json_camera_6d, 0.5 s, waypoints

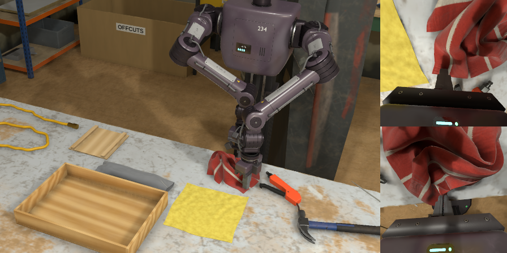R 206 120 1911, -3 85 52, -92 -23 32, 2. L 208 218 1747, -3 85 53, 62 -39 67, 0. Base. Camera 1114, 3 -85 -53
{"right": {"position": [0.206, 0.120, 1.911], "rotation": [-0.395, 0.467, -0.791, -0.918, -0.230, 0.323], "gripper": 0.002}, "left": {"position": [0.208, 0.218, 1.747], "rotation": [-0.780, -0.352, 0.517, 0.625, -0.394, 0.674], "gripper": 0.000}, "base": [0.000, 0.000, 0.000]}

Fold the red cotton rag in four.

{"right": {"position": [0.206, 0.121, 1.912], "rotation": [-0.399, 0.474, -0.785, -0.916, -0.238, 0.322], "gripper": 0.004}, "left": {"position": [0.211, 0.206, 1.742], "rotation": [-0.782, -0.353, 0.514, 0.623, -0.398, 0.674], "gripper": 0.032}, "base": [0.000, 0.000, 0.000]}
